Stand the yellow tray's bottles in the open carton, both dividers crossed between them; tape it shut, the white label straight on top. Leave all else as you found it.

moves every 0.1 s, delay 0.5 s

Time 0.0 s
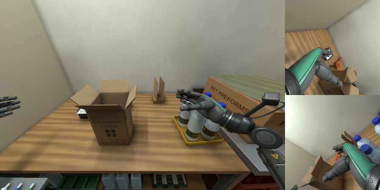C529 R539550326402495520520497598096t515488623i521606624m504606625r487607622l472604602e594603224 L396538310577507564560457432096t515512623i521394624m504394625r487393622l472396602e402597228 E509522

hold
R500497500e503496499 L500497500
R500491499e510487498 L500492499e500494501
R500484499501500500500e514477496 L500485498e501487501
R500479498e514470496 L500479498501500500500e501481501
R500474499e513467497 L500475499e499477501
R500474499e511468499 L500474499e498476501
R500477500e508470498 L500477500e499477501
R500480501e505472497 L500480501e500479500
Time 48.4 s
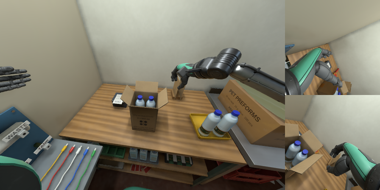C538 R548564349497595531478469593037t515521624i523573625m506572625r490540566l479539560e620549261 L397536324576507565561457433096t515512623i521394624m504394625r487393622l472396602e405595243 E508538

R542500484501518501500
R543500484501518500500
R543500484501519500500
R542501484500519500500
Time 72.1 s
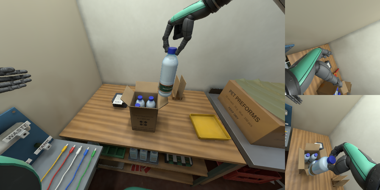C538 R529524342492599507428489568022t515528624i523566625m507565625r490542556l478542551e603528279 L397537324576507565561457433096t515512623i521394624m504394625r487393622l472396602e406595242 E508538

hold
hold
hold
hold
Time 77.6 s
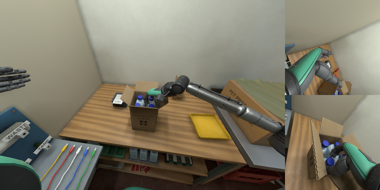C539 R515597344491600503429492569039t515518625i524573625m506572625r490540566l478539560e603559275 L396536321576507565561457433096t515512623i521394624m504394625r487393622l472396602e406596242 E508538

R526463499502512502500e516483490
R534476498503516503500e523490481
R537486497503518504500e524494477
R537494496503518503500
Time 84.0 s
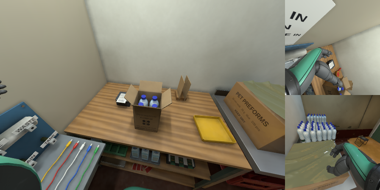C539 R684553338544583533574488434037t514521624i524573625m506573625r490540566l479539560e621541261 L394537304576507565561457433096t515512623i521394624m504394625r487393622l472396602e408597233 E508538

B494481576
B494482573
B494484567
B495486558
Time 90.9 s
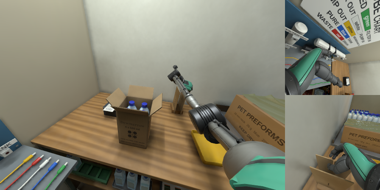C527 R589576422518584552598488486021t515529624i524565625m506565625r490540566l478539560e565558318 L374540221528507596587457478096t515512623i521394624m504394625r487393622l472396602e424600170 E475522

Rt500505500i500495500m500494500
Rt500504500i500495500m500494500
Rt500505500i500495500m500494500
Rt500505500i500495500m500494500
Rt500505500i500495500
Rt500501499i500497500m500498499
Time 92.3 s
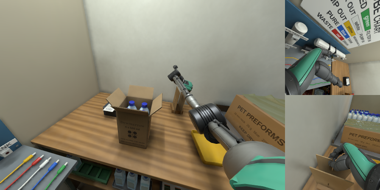C527 R589576422518584552598488486000t515539624i523553625m506552625r490540565l479539559e565558318 L374540221528507596587457478096t515512623i521394624m504394625r487393622l472396602e424600170 E475522

R500462499500496499500
R502454499501490500500r499501497l500501498
R502448500501486500500
R502445500500484500500
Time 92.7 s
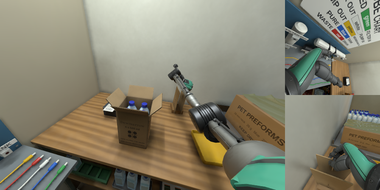C527 R589574422518584552598488486000t515540624i525552625m504552625r491540562l479539556e564557318 L374539221528507596587457478096t515512623i521394624m504394625r487393622l472396602e423600170 E475522

R502443500500483500500r500501499l500501498
R502443500500483500500
R500445499501483500500e507470500
R498446498501482500500r500501499
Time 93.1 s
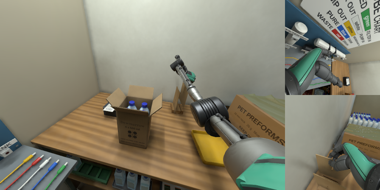C527 R589560422516584553599488490000t515540624i525552625m505552625r491540559l479540554e566551319 L374540221528507596587457478096t515512623i521394624m504394625r487393622l472396602e424600170 E475522

R494450494500481500500
R488455489500481500500
R481463484501481500500
R474472479501481501500
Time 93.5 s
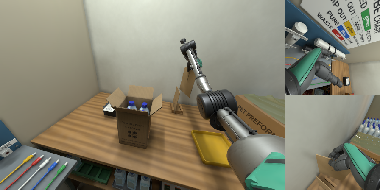C527 R589533422501584555598488516000t515540624i525552625m505552625r490542557l478541551e568542319 L374540221528507596587457478096t515512623i521394624m504394625r487393622l472396602e424600170 E475522

R468482475500481501500
R464490471500482500500
R461496469500482500500
R459499468499482500500
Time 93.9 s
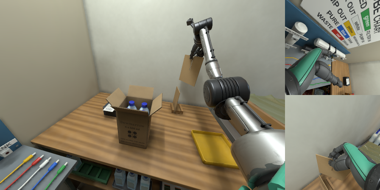C527 R586512420487584553590488542000t515540624i525552625m505552625r490542556l478542551e570531318 L374539221528507596587457478096t515512623i521394624m504394625r487393622l472396602e423600170 E475522

R458500468499483500500
R458500468499483501500
R458501468499483501500e494512501
R458501469499483501500i495487494r500501500
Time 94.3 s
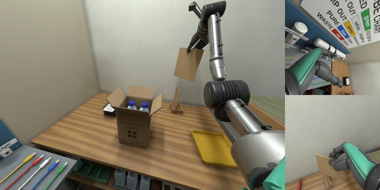C527 R572503409473583548576487564000t515540624i525552625m505552625r490542556l478542551e571535319 L374539221528507596587457478096t515512623i521394624m504394625r487393622l472396602e423600170 E475522

R459501469499483500500
R458500469499483500500
R458500469499483501500e493503501
R458500469499483501500e504502499
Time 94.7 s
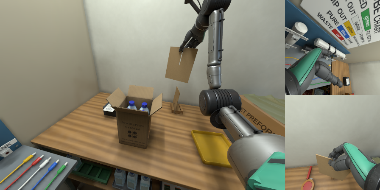C527 R555503395462583540557487581000t515540624i525552625m505552625r490542556l478542551e569542319 L374539221528507596587457478096t515512623i521394624m504394625r487393622l472396602e424600170 E475522

R459500468499483500500e505499499
R459500468499483501500e499499500
R459500469499484501500e497498501
R460501471500485501500e503496500
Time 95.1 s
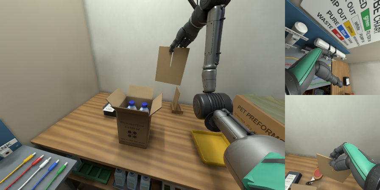C527 R537503381454583530536487593000t515541624i522553625m505552625r490543556l478542551e565546320 L374540221528507596587457478096t515512623i521394624m504394625r487393622l472396602e423600170 E475522

R463503474500488501500e509494499
R468504476499492501500e511493498
R472507479t503527487e508493499
R474508480499499501500e510493498
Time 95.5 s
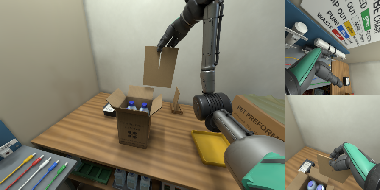C527 R522503369449584519515487598000t515541624i522553625m505552625r490543556l478542551e565546320 L374540221528507596587457478096t515512623i521394624m504394625r487393622l472396602e424600170 E475522

R480507485e509494498
R491502493
hold
hold
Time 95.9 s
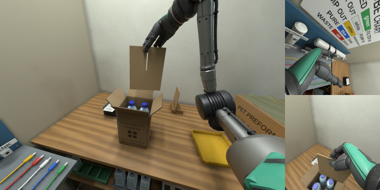C527 R504504355446584508495487599000t515541624i522553625m505552625r490543556l478542551e568544320 L374540221528507596587457478096t515512623i521394624m504394625r487393622l472396602e424600170 E475522

hold
hold
R498509501501499499500t502527487e509503498
R497518502502498499500e516507496
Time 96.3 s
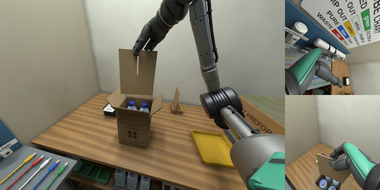C527 R496507349445583507494488599000t515541624i522553625m505552625r490543556l478542551e571542319 L374540221528507596587457478096t515512623i521394624m504394625r487393622l472396602e424600170 E475522

R498523502502498499500e517511495
R499522502
R500522501
R500522500
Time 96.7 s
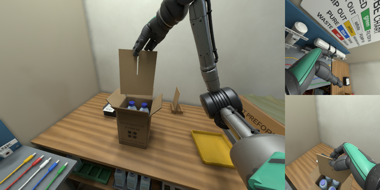C527 R496507349445583507494488599000t515541624i522553625m505552625r490543556l478542551e571542319 L374540221528507596587457478096t515512623i521394624m504394625r487393622l472396602e424600170 E475522

R500521500
R500520500
R501516500500504500500
R500510500500509500500
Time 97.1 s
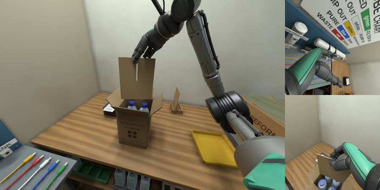C527 R495516350446584507491486599000t515541624i522553625m505552625r490543556l478542551e577546317 L374540221528507596587457478096t515512623i521394624m504394625r487393622l472396602e423600170 E475522

R500507500500511499500
R500506500500511499500
R500507500500511500500
R500506500500511500500
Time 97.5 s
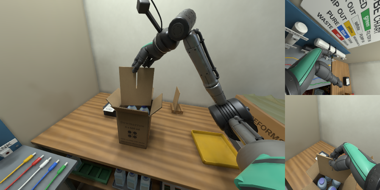C527 R495525350446584507491486599000t515541624i522553625m505552625r490543556l478542551e581551315 L374540221528507596587457478096t515512623i521394624m504394625r487393622l472396602e424600170 E475522

R500504500t501527487m500485491
R500501500500502500500
hold
hold
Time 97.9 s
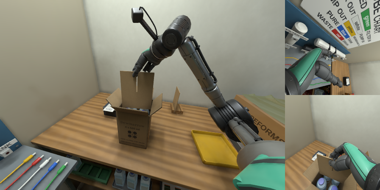C527 R496529350448584515505486599000t515541624i522553625m505552625r490543556l478542551e581552315 L374540221528507596587457478096t515512623i521394624m504394625r487393622l472396602e424600170 E475522

R500506499
R500512499500501500500
R500514499
R500514499
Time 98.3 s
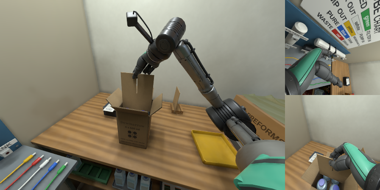C527 R495530351449584520515486598000t514541624i522553625m504552625r490543556l478542551e579552316 L374540221528507596587457478096t515512623i521394624m504394625r487393622l472396602e424600170 E475522

R499513499
R500513500
R500512500
R500511500
